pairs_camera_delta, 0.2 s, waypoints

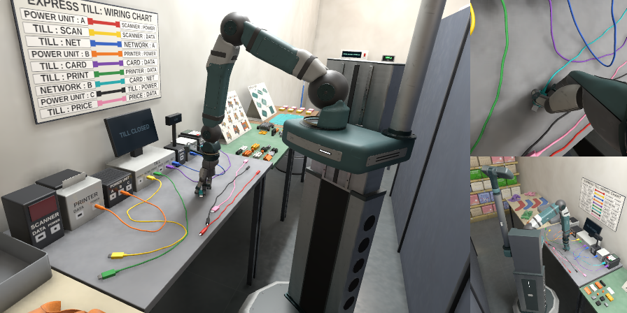R -113 142 1104, -4 96 -28, -2 28 96, 0, tips 50 50 113, 21 45 119, 5 37 70. Base. Camera 1343, 5 -93 -36

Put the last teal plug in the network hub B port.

position x=+1 y=-12 z=-5 thumb thumb_x=-5 thumb_y=+0 thumb_z=+2 index index_x=+0 index_y=+0 index_z=+0 middle middle_x=+0 middle_y=+0 middle_z=+0 | base forward=+0 left=+0 turn_left=+0.0
